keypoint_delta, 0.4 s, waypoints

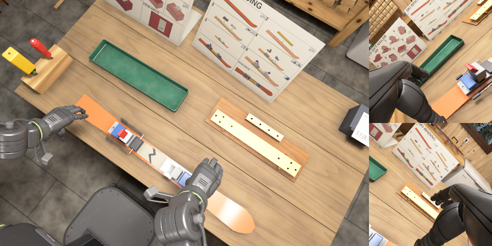R 46 647 13, 0 100 0, 59 0 81, 81, tips 13 -10 103, 18 89 104, 3 90 105, -11 90 102, -24 88 86. L -328 749 164, 0 100 0, -59 0 -81, 81, tips 13 10 103, 18 -89 104, 3 -90 105, -11 -90 102, -24 -88 86. Base. Camera 972, 2 97 23, 100 -2 0

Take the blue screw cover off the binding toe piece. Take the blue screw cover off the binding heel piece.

R490583497503500506495500496t500508501i500492501m500494500r500493500l500497502 L537546511505501505496501495t500492501i500508501m500506500r500507500l500503502 B500500500
